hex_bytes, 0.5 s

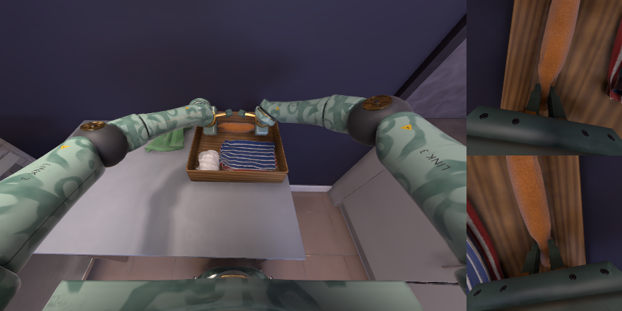R 110 495 557, -4 82 57, 0 -58 82, 17. L -78 495 559, 15 81 57, -1 58 -82, 15. Base. Head 0 52. Camera 1338, 0 79 62, 100 0 0

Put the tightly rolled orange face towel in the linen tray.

80384087278F81680BDB47F67C386C86D802813E21800800800800800
